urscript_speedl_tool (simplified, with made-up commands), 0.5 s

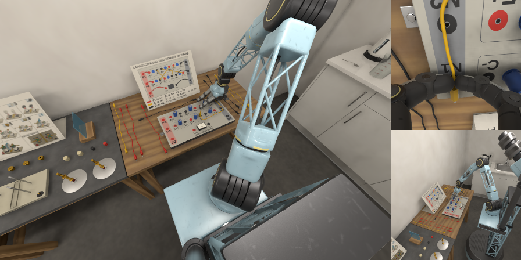R 141 759 771, -12 98 16, -93 -6 -35, 0, tips 0 -15 157, 30 125 157, 0 8 160, -30 121 160. Base. Camera 789, 0 83 56, 100 0 0

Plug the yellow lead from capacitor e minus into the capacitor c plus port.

speedl(in_tool([-0.006, 0.004, -0.041, 0.00, 0.00, 0.00]), a=5)
rq_move(255)
set_thumb([0.000, -0.001, -0.003])
set_index([0.000, -0.012, 0.011])
set_middle([0.000, -0.002, -0.005])
set_ring([0.000, -0.011, 0.010])
set_base([0.000, 0.000, 0.000])
